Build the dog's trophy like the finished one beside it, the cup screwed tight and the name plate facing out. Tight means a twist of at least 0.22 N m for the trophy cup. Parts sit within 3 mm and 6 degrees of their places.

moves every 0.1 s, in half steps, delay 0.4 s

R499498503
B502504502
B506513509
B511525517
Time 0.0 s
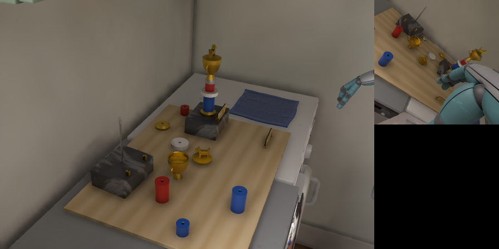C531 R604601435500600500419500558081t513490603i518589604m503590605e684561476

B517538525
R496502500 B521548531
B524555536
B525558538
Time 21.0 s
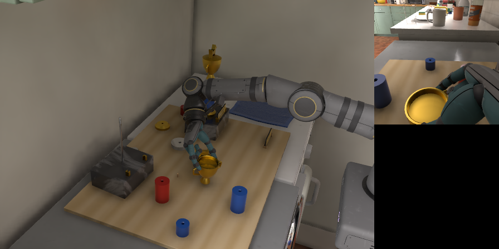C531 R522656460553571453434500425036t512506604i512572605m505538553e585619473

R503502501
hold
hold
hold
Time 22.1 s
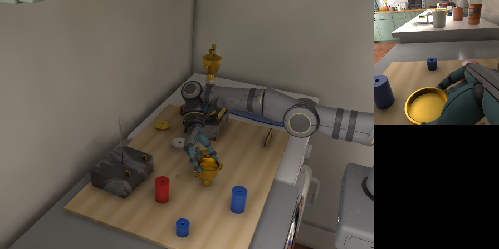C531 R523658460555568451433500425038t512505604i512574605m505538553e585627473

Rt500493500i500508500m500499505
Ri500505500m500500505
Rt501498500m500500505
Rm500500505
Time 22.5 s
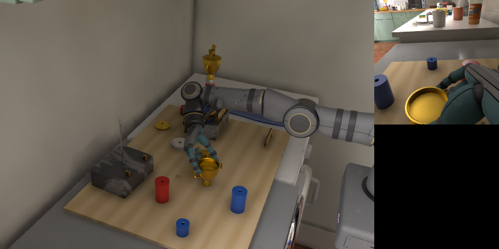C531 R523659460555568451433500425043t512502604i512577605m505538553e585627473

hold
Rm500500503
hold
hold
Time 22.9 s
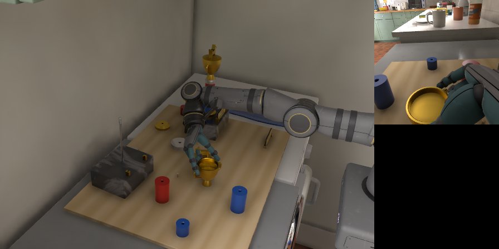C531 R523659460555568451433500425050t512497604i512582605m505537559e585627473

hold
hold
R496486502506502508500
R496474502512504514500
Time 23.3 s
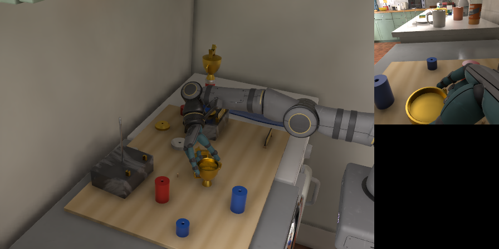C531 R523658460555568451433500425050t513497605i512582605m505537562e585627473

R496462502515514517500e523338493
R497458504513524513500
R487462509508530507500
R470466515503532501500
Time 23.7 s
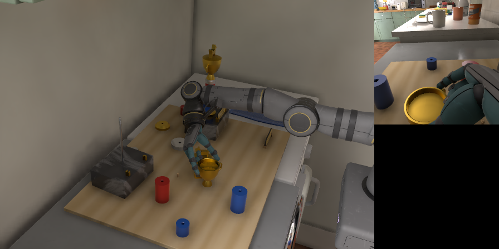C531 R522657460553570452433500426050t513497605i512582605m505537562e585622473

R454478519496536497500
R444484517493542495500
R442490514488548495500
R445492510487550493500
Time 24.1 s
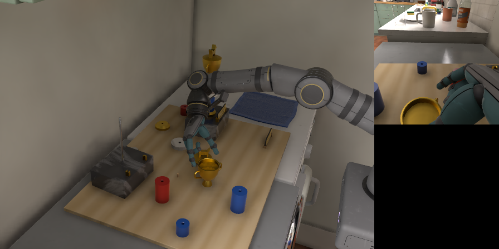C531 R520651461543575450424500435050t513497605i512582605m505537562e589604472

R448494508486550494500
R450496507487550496500
R450498507485550496500
R452498506486550498500
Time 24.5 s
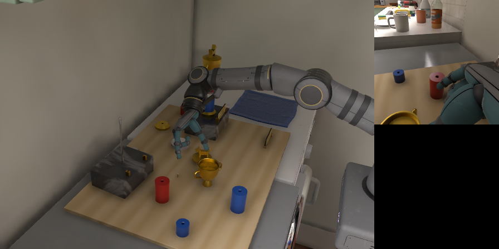C531 R511649462532571438411500455050t513497605i512582605m505537562e589606473

R452498506484550499500
R454500506484550499500
R452502506484550499500
R451502505485550501500
